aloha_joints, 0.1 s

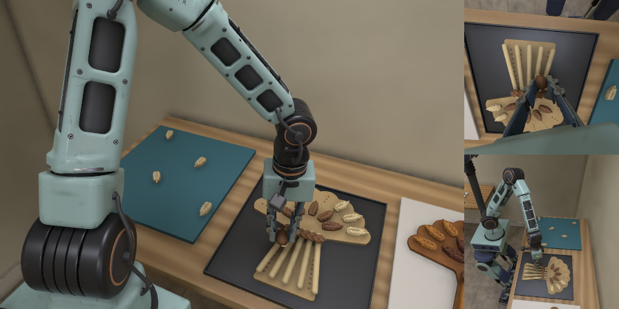R joints -18 29 -52 128 38 39 98, 362 -171 73, 1 0 -100, -34 94 0, 28. Torso joints 386. Base. Camera -148 -301 674, 72 35 -60, 43 -90 -1
[-0.306, 0.506, -0.912, 2.229, 0.661, 0.687, 1.715, 0.20, 0.386, 0.000, 0.000, 0.000]

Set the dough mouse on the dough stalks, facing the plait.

[-0.264, 0.523, -0.971, 2.250, 0.702, 0.699, 1.815, 0.20, 0.386, 0.000, 0.000, 0.000]
